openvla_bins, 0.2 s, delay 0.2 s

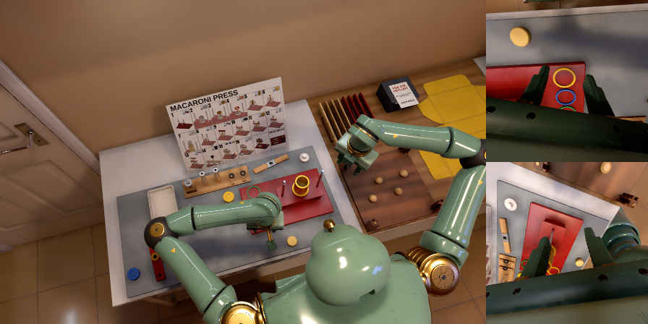R 329 12 1072, 5 44 90, 74 59 -32, 50. L 71 219 1124, 5 44 90, -100 0 5, 50. Base. Camera 1240, -5 -43 -90

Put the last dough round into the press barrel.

162 128 137 128 128 128 116 156 140 139 127 115 100 117 128 128 128
